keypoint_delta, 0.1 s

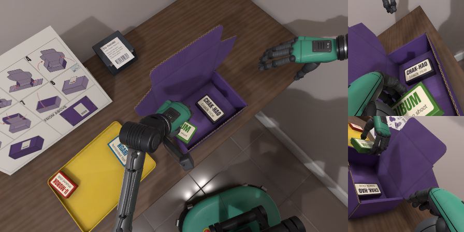R 294 527 302, -26 96 5, -95 -26 18, 96, tips 15 -13 123, 21 106 124, 4 107 126, -12 107 122, -28 102 104. L -4 575 152, 0 100 -1, -61 -1 -79, 50, tips 15 -12 124, 21 -77 125, 4 -76 125, -13 -75 122, -28 -74 109. Base. Camera 1449, -3 95 31, 100 3 0

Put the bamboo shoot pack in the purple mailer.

R500500500500500500500500500t500500500i500501500m500501500l499502499 L521503520504501518500500482t499475496i500513498m501507499r500504499l500501500 B500500500
